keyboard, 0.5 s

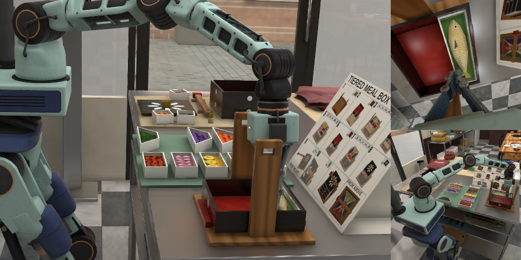R 184 510 1256, 5 99 -15, 99 -3 14, 2. Base. Camera 578, 1 28 96, 100 -5 0

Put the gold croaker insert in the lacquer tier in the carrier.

> d1 f1 z15
